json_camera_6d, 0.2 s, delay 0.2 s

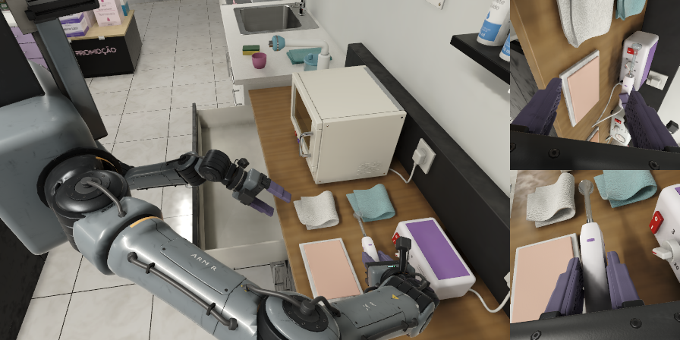R 300 223 835, -2 -13 99, 100 -6 1, 29. L 64 96 929, 82 51 25, 53 -53 -66, 74. Base. Camera 1700, -4 -73 -68
{"right": {"position": [0.300, 0.223, 0.835], "rotation": [-0.062, -0.989, -0.134, 0.998, -0.064, 0.006], "gripper": 0.029}, "left": {"position": [0.064, 0.096, 0.929], "rotation": [0.206, -0.673, 0.710, 0.529, -0.534, -0.659], "gripper": 0.074}, "base": [0.000, 0.000, 0.000]}

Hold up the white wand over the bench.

{"right": {"position": [0.268, 0.224, 0.824], "rotation": [-0.018, -0.990, -0.137, 0.999, -0.011, -0.046], "gripper": 0.000}, "left": {"position": [0.092, 0.099, 0.912], "rotation": [0.206, -0.673, 0.710, 0.530, -0.533, -0.659], "gripper": 0.058}, "base": [0.000, 0.000, 0.001]}
